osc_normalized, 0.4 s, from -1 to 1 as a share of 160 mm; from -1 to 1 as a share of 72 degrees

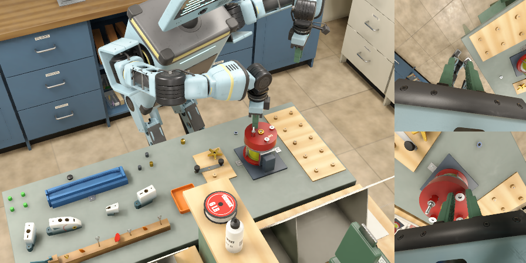R 465 20 136, 1 1 -100, -68 74 0, 23. L 368 327 220, 0 0 -100, 47 -88 0, 23. Base. Camera 1381 -948 1424, -56 43 -71, 62 78 -2

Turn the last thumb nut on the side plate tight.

[0.002, 0.000, 0.000, -0.007, -0.004, 0.704, 0.59, 0.000, 0.000, 0.000, 0.000, 0.000, 0.000, 0.58, 0.000, 0.000, 0.000]
